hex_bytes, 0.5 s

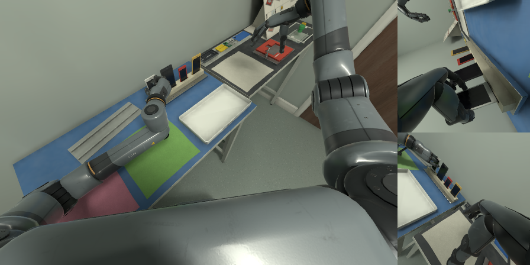R 282 348 615, -2 100 1, -90 -2 44, 96, tips 17 -13 122, 29 106 123, 6 107 125, -18 107 121. L -191 440 488, -66 29 69, -68 15 -71, 30, tips 17 -14 123, 26 -75 125, 6 -45 63, -13 -42 57. Base. Camera 542, 0 86 50, 100 0 0

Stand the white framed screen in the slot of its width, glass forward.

80080080080080080000080080080080080080080080080080080080090682A854800800800DAA800800800800800800800800800800800800800800800
